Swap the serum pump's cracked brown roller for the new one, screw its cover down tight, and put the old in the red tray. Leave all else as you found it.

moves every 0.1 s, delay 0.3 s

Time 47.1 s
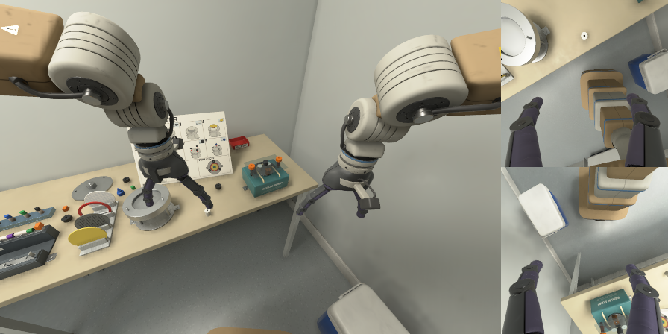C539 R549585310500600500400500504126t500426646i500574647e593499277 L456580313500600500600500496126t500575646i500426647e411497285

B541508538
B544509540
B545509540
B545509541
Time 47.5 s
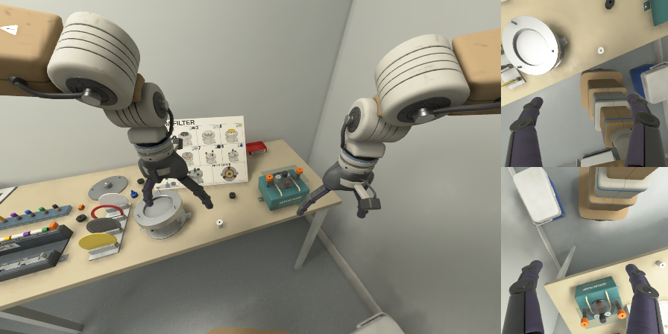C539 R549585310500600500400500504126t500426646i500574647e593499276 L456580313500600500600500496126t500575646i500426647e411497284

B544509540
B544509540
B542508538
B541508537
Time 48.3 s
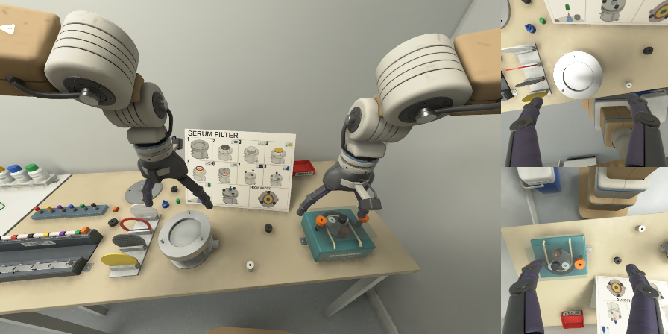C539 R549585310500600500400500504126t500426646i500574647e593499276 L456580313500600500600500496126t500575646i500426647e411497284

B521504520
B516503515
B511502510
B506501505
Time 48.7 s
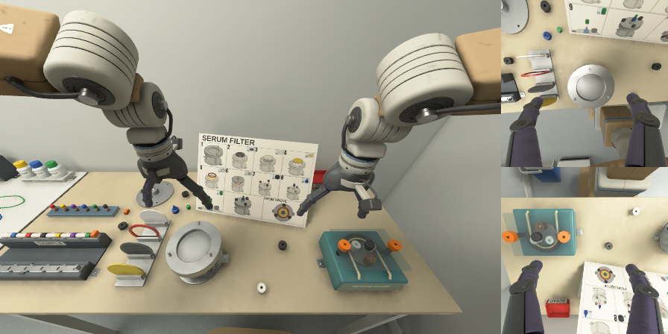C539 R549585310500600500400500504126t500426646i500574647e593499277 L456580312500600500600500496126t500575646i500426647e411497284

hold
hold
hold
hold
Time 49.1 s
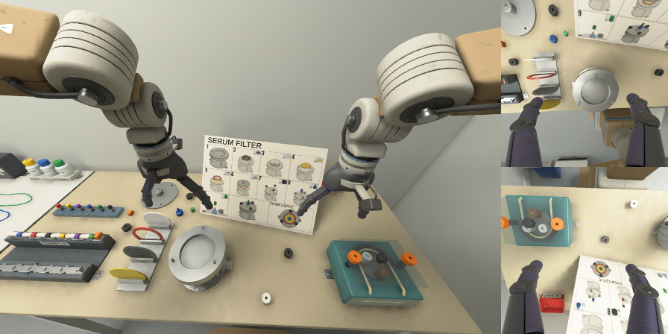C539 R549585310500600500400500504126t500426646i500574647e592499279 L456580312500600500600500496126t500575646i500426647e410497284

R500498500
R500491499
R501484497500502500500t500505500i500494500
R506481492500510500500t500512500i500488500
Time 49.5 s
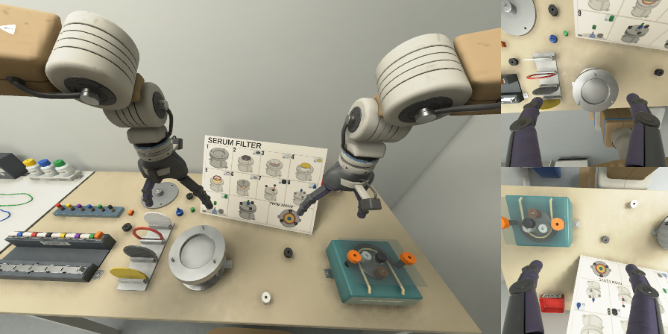C539 R549585310500600500400500504126t500426646i500574647e592499280 L456580313500600500600500496126t500575646i500426647e410497285

R512481486500519500500t500512500i500489500e510487484
R521487477500525500500t500510499i500490499e520489479
R527495471500528500500t500507500i500489500e530498480
R526507472500529500500t500505500i500489500e530508488
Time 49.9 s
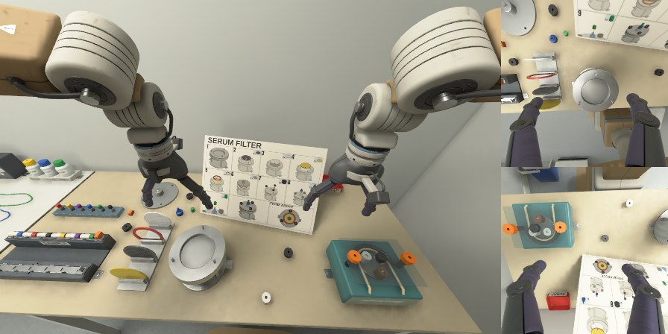C539 R551579308500600500401500514114t500434647i500565647e594496277 L456580313500600500600500496126t500575646i500426647e410497285

R521519477499529500500t500505500i500488500e524513495
R514530485499529500500t500506500i500489500
R508537490500529500500t500507500i500489500
R504537494500529500500t500508500i500488500
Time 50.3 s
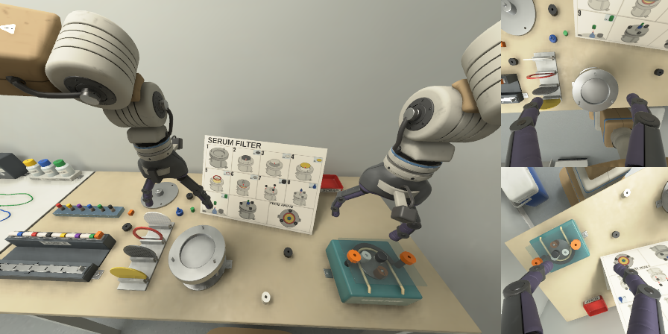C539 R561579298500600501416499554092t500443646i500552647e605495269 L456580313500600500600500496126t500575646i500426647e410497285

R501530497500528500500t500508500i500488500
R500521498500522500500t500508500i500488500
R499511499500513500500t500508500i500495500
R499505499500507500500t500508500i500495500
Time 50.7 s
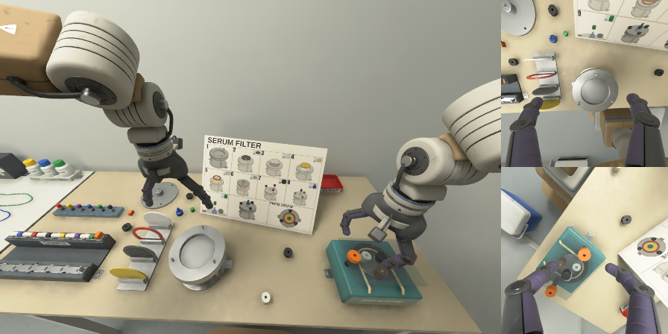C539 R565594294500600500446500584070t500452646i500539647e610503272 L456580313500600500600500496126t500575646i500426647e410497285

Rt500512500i500496500
Rt500501500i500498500
Rt500510498i500482495
Rt500505500i500499500
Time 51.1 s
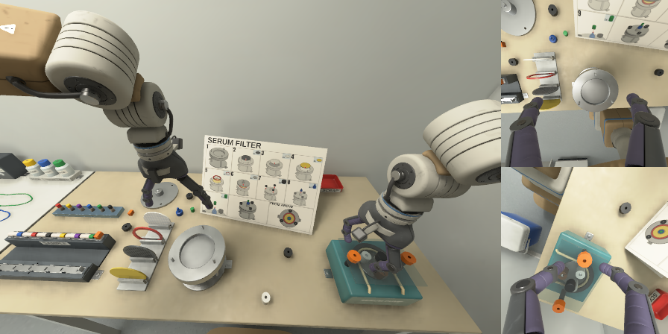C539 R565600294500600500462500593051t500462646i500530647e610508275 L456580313500600500600500496126t500575646i500426647e410497285

Rt500514497i500483495
R500497498t500501501i500507502
hold
R499498498
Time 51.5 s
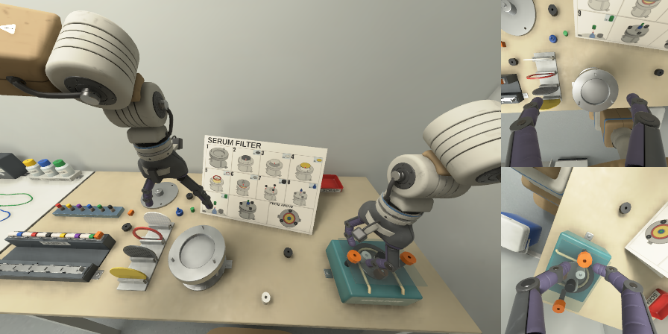C539 R565600294500600500462500592033t500472646i500521645e610508275 L456580313500600500600500496126t500575646i500426647e410497285

hold
Ri500502500
hold
R500501499
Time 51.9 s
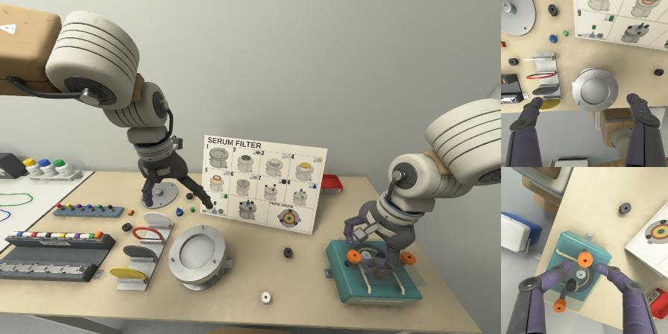C539 R565599294500600500462500592037t500472646i500526647e610508275 L456580313500600500600500496126t500575646i500426647e410497285

R499505499
R499509499
R499513499
R499512499e496506506
R499509499
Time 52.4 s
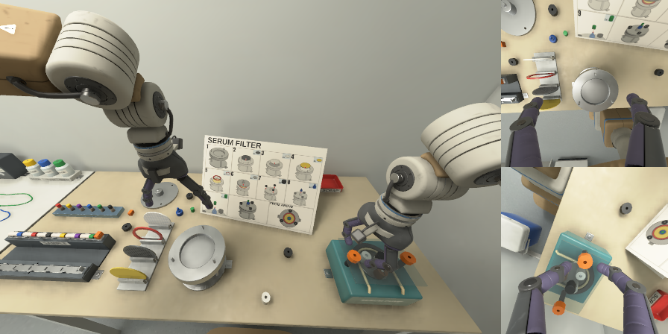C539 R564601294500600500462500592038t500472646i500527647e610508276 L456580313500600500600500496126t500575646i500426647e410497285

R499504499t500506500i500495500
R500502499
Rt500506500i500495500
Rt500506500i500495500
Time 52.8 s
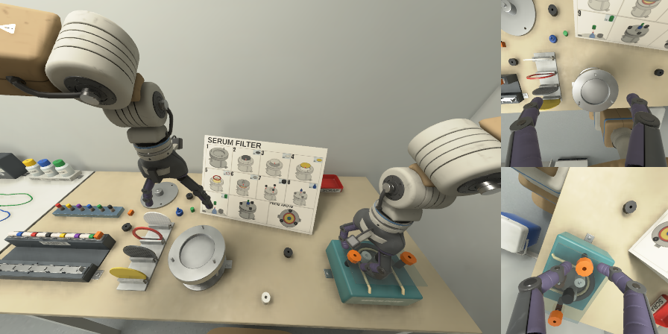C539 R564606294500600500462500592038t500472646i500527647e609511278 L456580313500600500600500496126t500575646i500426647e410497285

Rt500506500i500495500
Rt500501500i500495500
Rt500505498i500494498
Rt500514494i500481492
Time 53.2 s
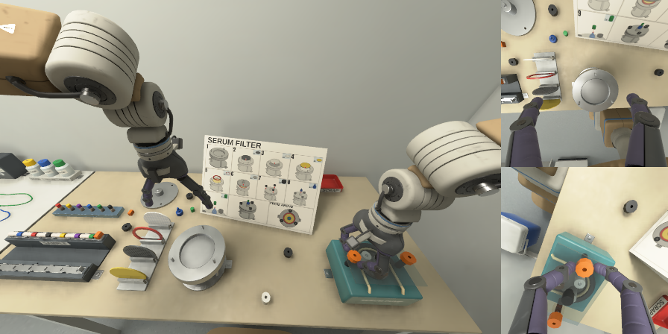C539 R564606294500600500462500592025t500479647i500521647e609511278 L456580313500600500600500496126t500575646i500426647e410497285

Rt500524489i500468484
R499498499501487500500t500529485i500462478
R499498499501465500500t500528486i500463479
R499498499500450500500i500462479e498496500
R499498499500445500500
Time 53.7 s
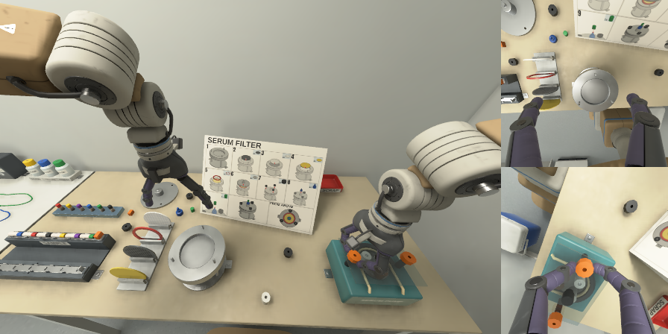C539 R564607294500600500460500592021t500481646i500519646e609511278 L456580313500600500600500496126t500575646i500426647e410497285

R499498499500443500500
R499498499500443500500
R499498499500443500500e497496500
R499498499501444500500
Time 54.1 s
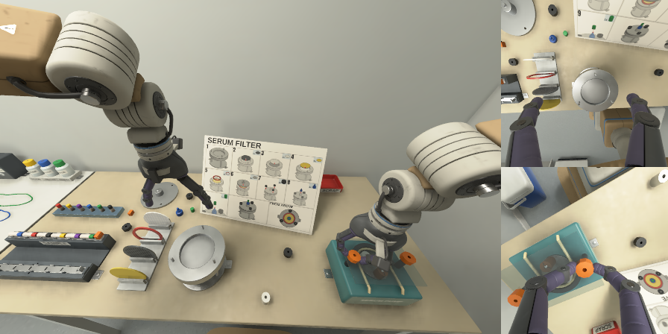C539 R564607294500600500409500542020t500482646i500519646e609511278 L456580313500600500600500496126t500575646i500426647e410497285

R498498499501443500500
R498498499500443499500
R498498499500443499500
R498498499500444500500e498497500
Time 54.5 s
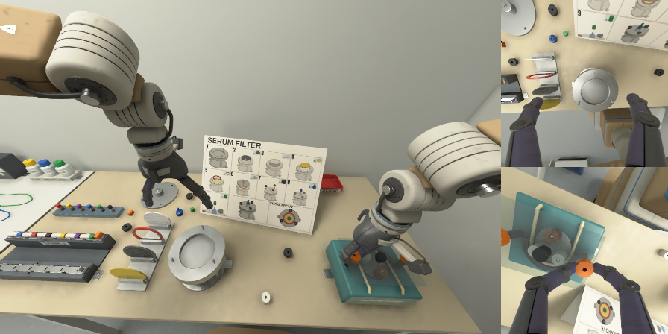C539 R564607294500600500408500461020t500482646i500519646e609510278 L456580313500600500600500496126t500575646i500426647e410497285

R499498498500443500500
R498498498500443500500
R498498498500443500500e498497500
R499498498500444500500
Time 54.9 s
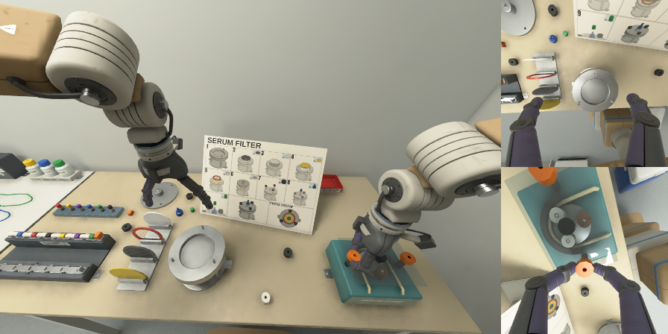C539 R564607294500600500468500405020t500482646i500519646e608509278 L456580313500600500600500496126t500575646i500426647e410497285

R499498498500445500500
R499498498500443500500
R499498498500443500500e497497500
R499498498500444500500
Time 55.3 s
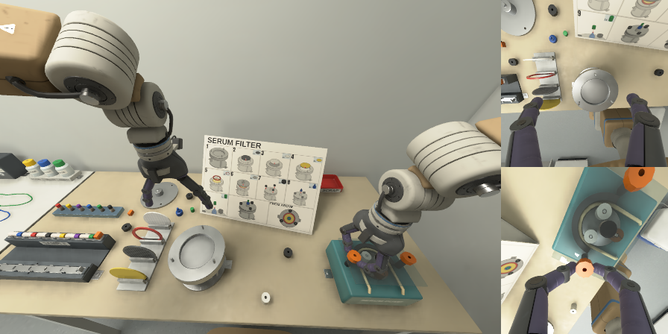C539 R564607294500600500549500413020t500482646i500519646e608508277 L456580313500600500600500496126t500575646i500426647e410497285

R499498498500443500500
R499498498500444500500e498498500
R499498498500443500500
R499498498500444500500e503506502
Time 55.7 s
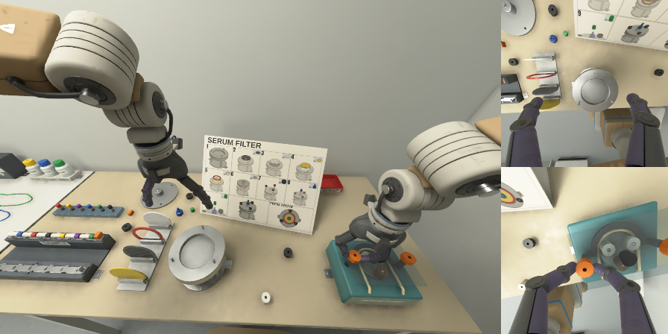C539 R564606294500600500598500478020t500482646i500519646e607507277 L456580313500600500600500496126t500575646i500426647e410497285

R499498498500444500500
R500498499500443500500
R500498499500456500500t500514495i500479492
R499498499500478500500t500501500i500500501
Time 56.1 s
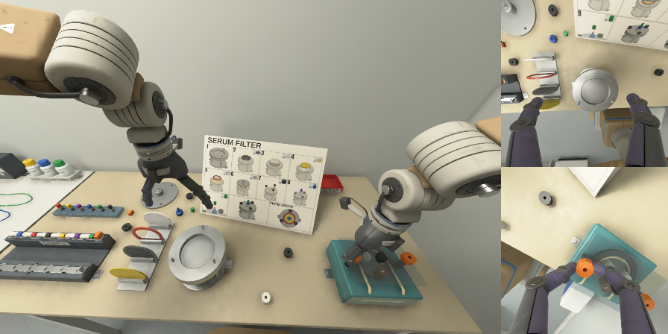C539 R564606294500600500582500558020t500482646i500519646e607508277 L456580313500600500600500496126t500575646i500426647e410497285

R499498499500507500500t500498500i500502500
R500498499500535500500t500496500i500503500
R500499499500551500500t500496499i500503499e500501501
R500499499500556500500
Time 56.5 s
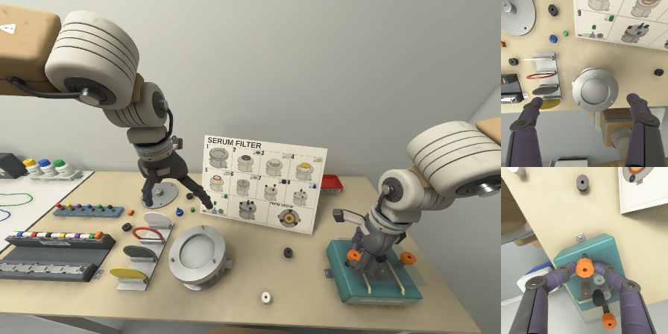C539 R564606294500600500545500589023t500481646i500521647e608508278 L456580313500600500600500496126t500575646i500426647e410497285

R499498499500556500500t500498500
R499498499500556500500t500498500i500501500e500502501
R500499498500556500500i500501500
R500499498500556500500
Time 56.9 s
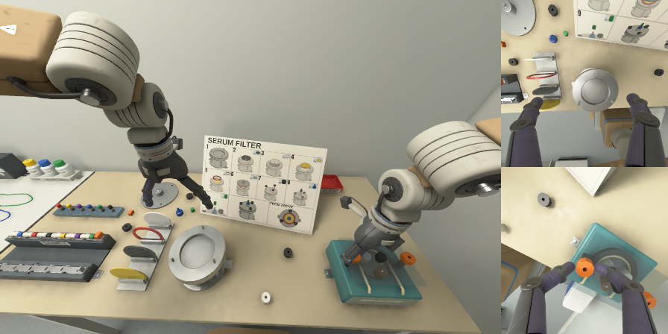C539 R564606294500600500593500536031t500476645i500524646e608509278 L456580313500600500600500496126t500575646i500426647e410497285

R500499499500555500500e499501501
R500499499500556500500
R499498499500556500500
R499499499500556500500
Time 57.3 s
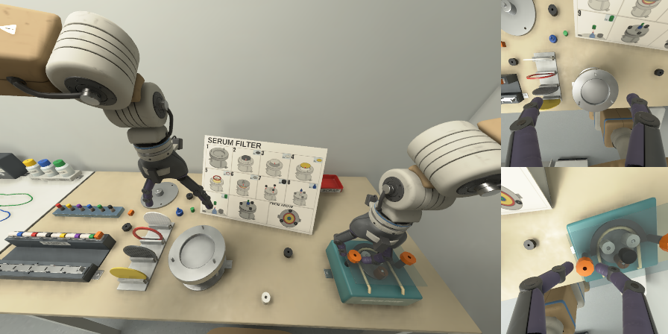C539 R564606294500600500589500455033t500475645i500525646e609510278 L456580313500600500600500496126t500575646i500426647e410497285

R500499499500557499500e499501502
R500499499500556500500
R499498499500555500500
R499499499500556500500e499501501
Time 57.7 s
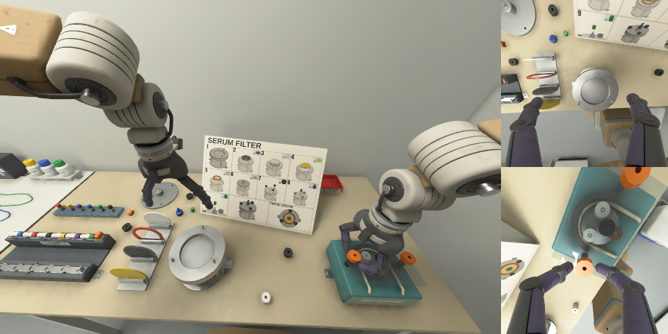C539 R564606294500600500526500403033t500475645i500525646e609511278 L456580313500600500600500496126t500575646i500426647e410497285

R500499499500557500500
R500498499500556500500
R500498498500557500500
R499499499500556500500e499501502
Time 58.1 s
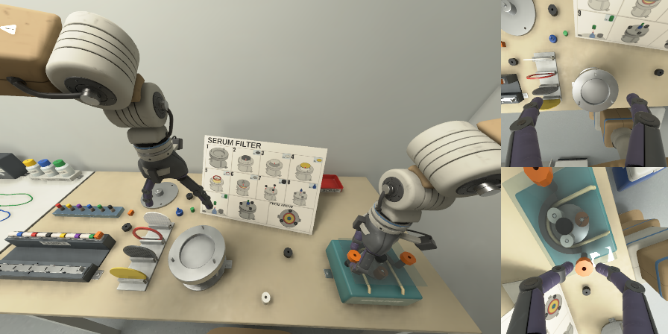C539 R564606294500600500447500416033t500475645i500525646e609511278 L456580313500600500600500496126t500575646i500426647e410497285

R499499499500555500500
R499499499500556500500
R500499499500556500500e500502501
R500499499500557500500
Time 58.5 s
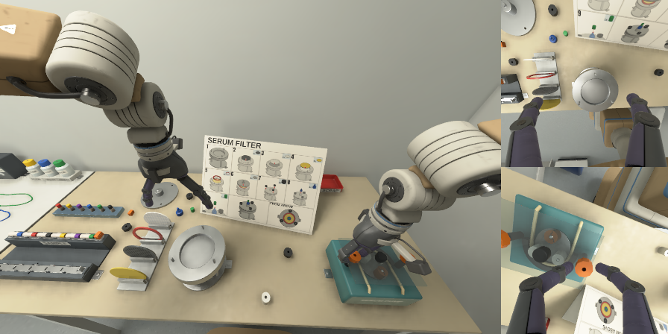C539 R564606294500600500401500483033t500475645i500525646e610512278 L456580313500600500600500496126t500575646i500426647e410497285

R500498499500556500500
R500499499500556500500e499502501
R499499499500545500500t500504500i500496500
R499498499500522500500
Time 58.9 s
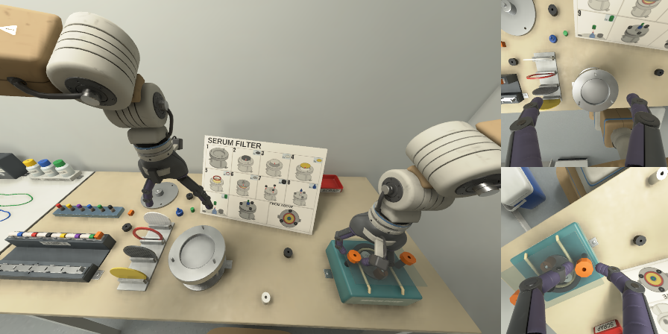C539 R564606294500600500421500561033t500475645i500525646e610513279 L456580313500600500600500496126t500575646i500426647e410497285

Ri500496500
Rt500504500i500496500
Ri500496500
Rt500499500i500500501
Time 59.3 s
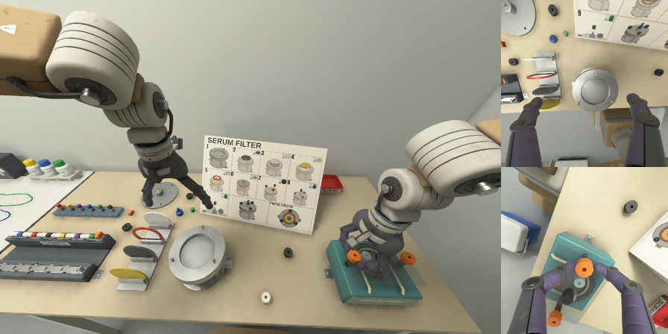C539 R564606294500600500462500592027t500478645i500522646e610513279 L456580313500600500600500496126t500575646i500426647e410497285

Rt500509497i500486495
R499499499500488500500t500519492i500471486
R500499498500466500500t500527487i500462478
R500499498500449500500i500464479
R500498499500444500500t500526487i500463479e499498500
R499498499500443500500
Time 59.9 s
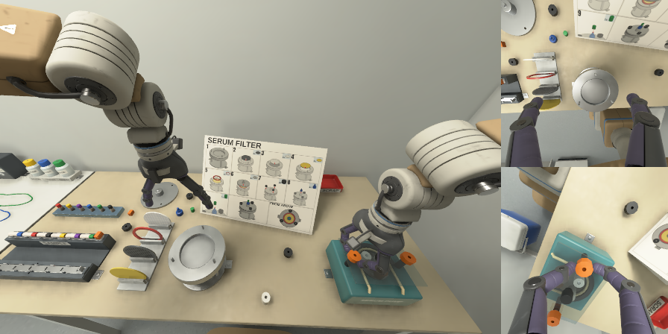C539 R564606294500600500455500589022t500480645i500518646e610513279 L456580313500600500600500496126t500575646i500426647e410497285

R499498499500444500500t500525488e498497500
R499498499500444500500
R499498499500443500500
R499498499500443500500e498497500
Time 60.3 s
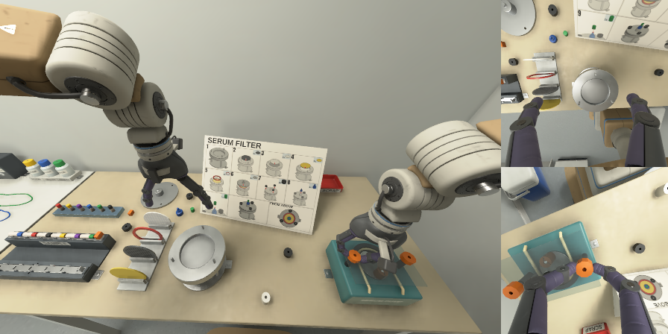C539 R564606294500600500405500531020t500481645i500518646e610513279 L456580313500600500600500496126t500575646i500426647e410497285

R499498499500444500500
R499498499501444500500
R499498499501443500500e498498500
R499498499500444500500
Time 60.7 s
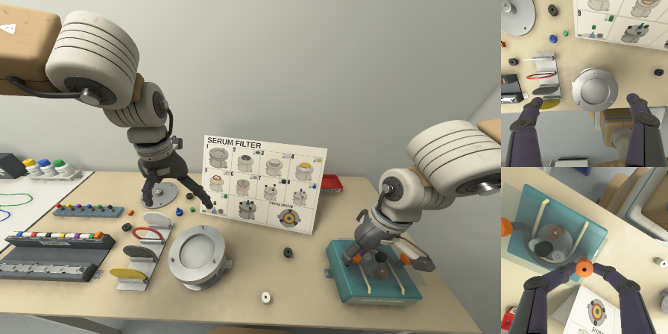C539 R564606294500600500413500450020t500481645i500518646e609512278 L456580313500600500600500496126t500575646i500426647e410497285

R498498499500443500500
R498498499500443500500e499497500
R499498499500444500500
R498498498500444500500
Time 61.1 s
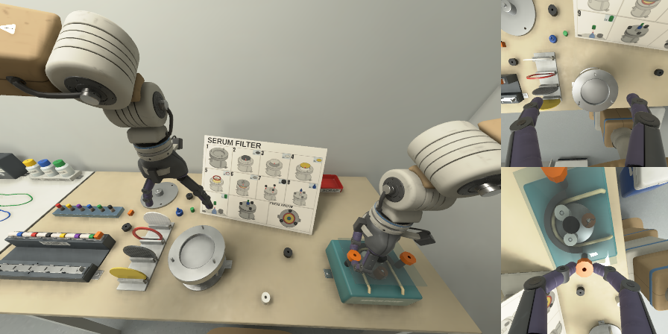C539 R564606294500600500478500403020t500481645i500518646e609511278 L456580313500600500600500496126t500575646i500426647e410497285

R498498498500443500500
R499498498501444500500e497497500
R499498498501444500500
R499498498500444500500
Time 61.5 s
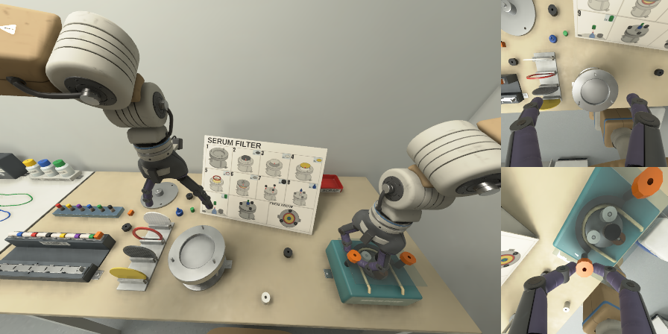C539 R564606294500600500558500419020t500481645i500518646e609511278 L456580313500600500600500496126t500575646i500426647e410497285

R499498498500444500500e497498500
R499498498500443500500
R499498498500443500500
R499498498500443500500
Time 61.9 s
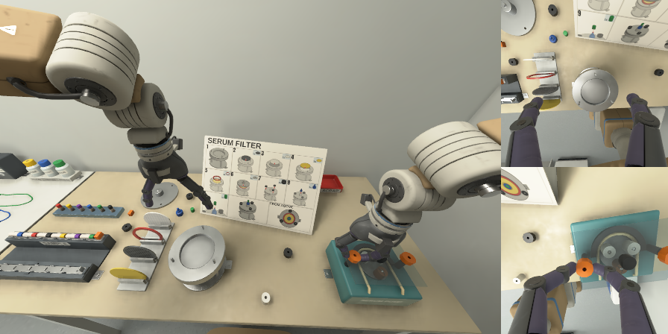C539 R564606294500600500599500488020t500481645i500518646e609510278 L456580313500600500600500496126t500575646i500426647e410497285

R499498498500444500500e497497500
R499498498500457500500t500513495i500479492
R499498498500479500500t500499500i500499500
R499498498500508500500t500498500i500502500
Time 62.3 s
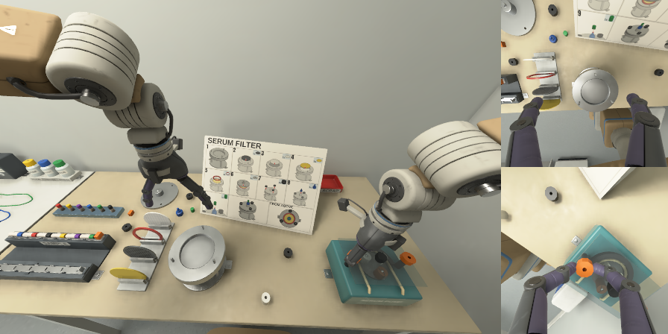C539 R564606294500600500574500567020t500481645i500518646e608509277 L456580313500600500600500496126t500575646i500426647e410497285

R500499499500535500500t500496500i500503500
R500499499500550500500
R500499499500555500500e499501501
R500499499500556500500i500501499
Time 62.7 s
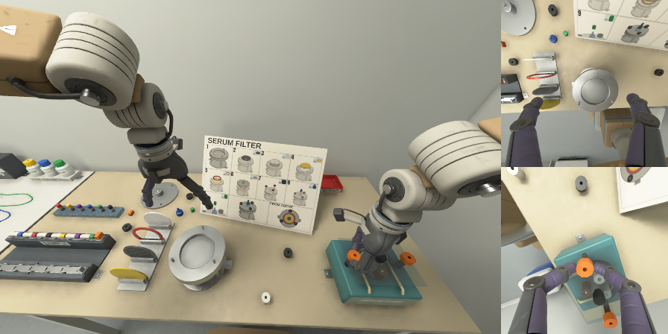C539 R564606294500600500550500587025t500480645i500521647e608508277 L456580313500600500600500496126t500575646i500426647e410497285

R500499499500557500500
R499498499500557500500i500501500
R499498499500556500500t500499501i500502501e499501501
R500499499500555500500t500498501
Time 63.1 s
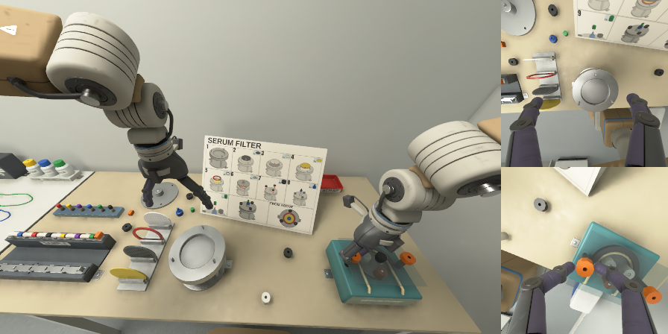C539 R564606294500600500596500527029t500477645i500523646e608509277 L456580313500600500600500496126t500575646i500426647e410497285

R500499498500557500500
R500499498500556500500
R499499499500556500500t500499500e500500501
R499498500500555500500
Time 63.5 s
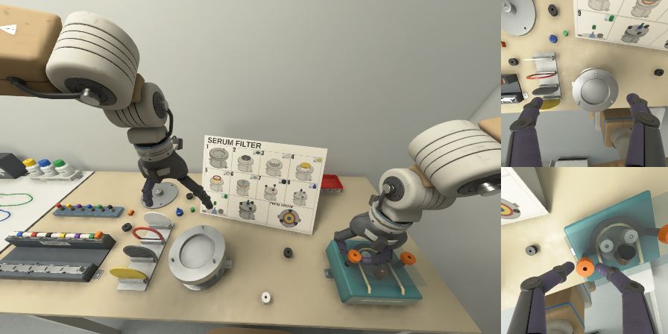C539 R564606294500600500584500446032t500476646i500524647e609510278 L456580313500600500600500496126t500575646i500426647e410497285

R499498499500556500500
R500499499500556500500
R500499499500557500500e499501501
R500499499500556500500
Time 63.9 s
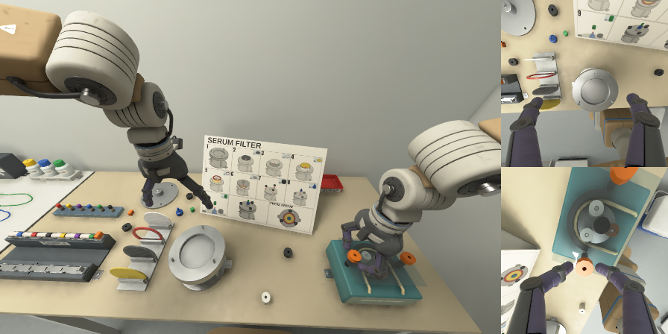C539 R564606294500600500516500401033t500475646i500525647e609511278 L456580313500600500600500496126t500575646i500426647e410497285

R499499498500555500500
R499499498500555500500
R500499499500556500500e499501501
R500498499500556500500
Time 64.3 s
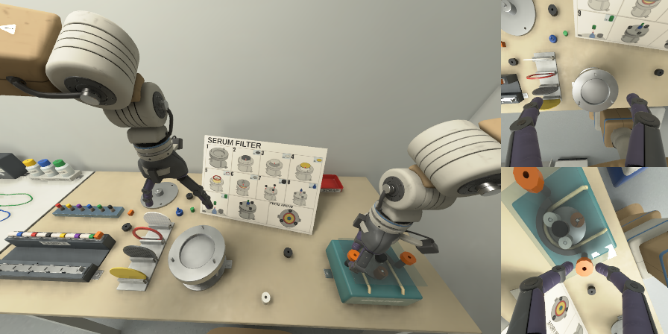C539 R564606294500600500437500422033t500474646i500525647e609511278 L456580313500600500600500496126t500575646i500426647e410497285

R499498499500557500500
R499499499500555500500e499502502
R500499499500556500500
R500499499500557500500
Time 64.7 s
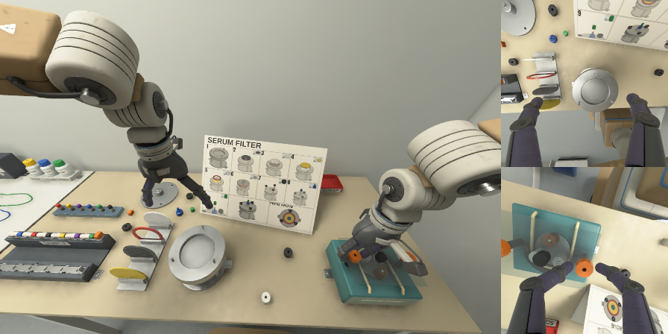C539 R564606294500600500400500494033t500474646i500525647e610512278 L456580313500600500600500496126t500575646i500426647e410497285

R500499499500556501500e501502500
R499498499501544500500t500505500i500495500
R499498499501522500500
Rt500505500i500495500
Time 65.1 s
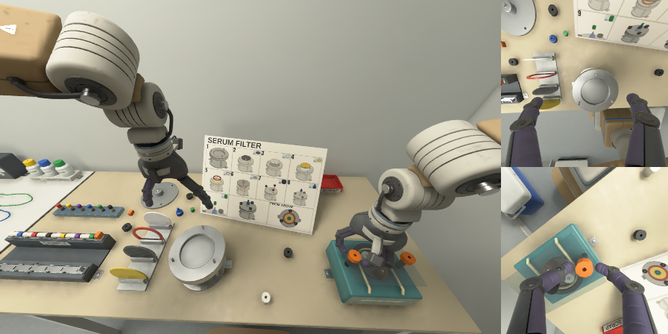C539 R564606294500600500428500570033t500474646i500525647e610513279 L456580313500600500600500496126t500575646i500426647e410497285

Rt500502500i500495500
Rt500505499i500493498
Rt500515494i500478491
Rt500525488i500465481
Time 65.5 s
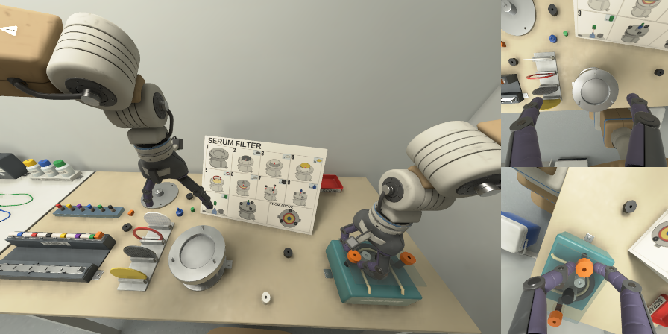C539 R564606294500600500462500592026t500478646i500521647e610513279 L456580313500600500600500496126t500575646i500426647e410497285

R500499499500487500500t500527486i500462478
R500498499500465500500t500527487i500462478
R500498499500450500500
R499498499500445500500e498497500
R499498499500444500500
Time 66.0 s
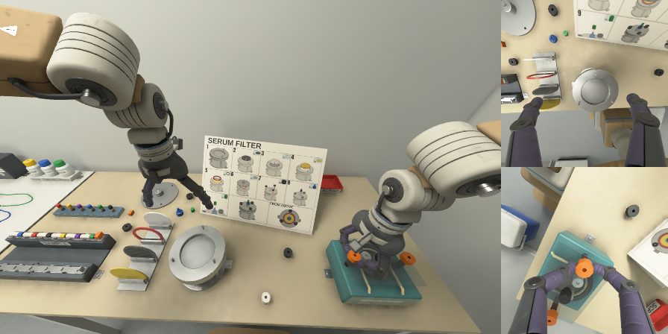C539 R564606294500600500449500586021t500481645i500518646e610514279 L456580313500600500600500496126t500575646i500426647e410497285

R499498499500444499500
R499498499500444499500
R499498499500444500500e497498500
R499498499500444500500
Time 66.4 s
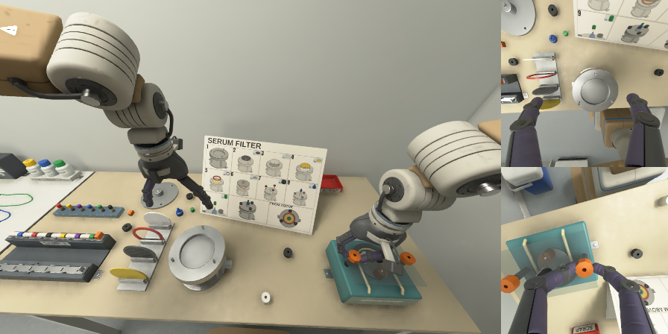C539 R564606294500600500402500521021t500481645i500518646e610513278 L456580313500600500600500496126t500575646i500426647e410497285

R499498499500443500500
R499498499500443500500e498497500
R499498499501444500500
R498498499501444500500
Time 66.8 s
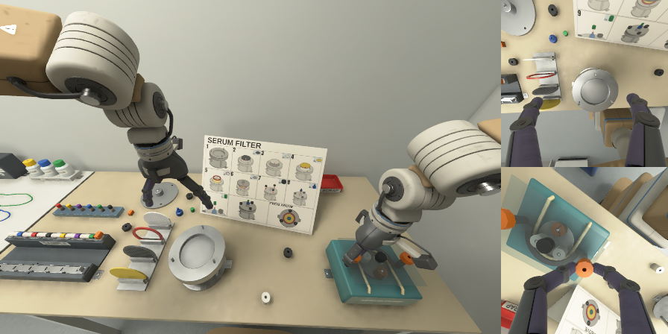C539 R564606294500600500419500442021t500481645i500518646e610512278 L456580313500600500600500496126t500575646i500426647e410497285

R498498499500444500500e497497500
R498498499500444500500
R498498499500444500500
R498498498500444500500
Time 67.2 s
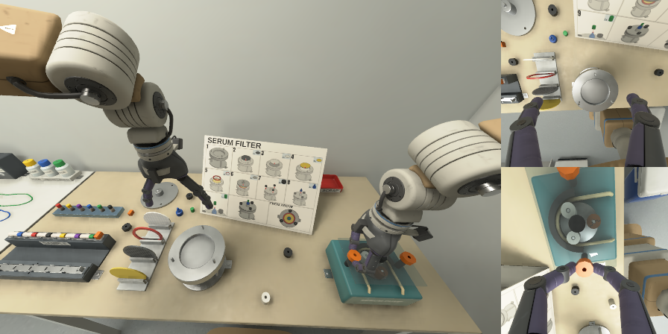C539 R564606294500600500489500401020t500481645i500518646e609511278 L456580313500600500600500496126t500575646i500426647e410497285

R498498498500444500500e498498501
R499498498500444500500
R499498498500443500500
R499498498500444500500e498497500
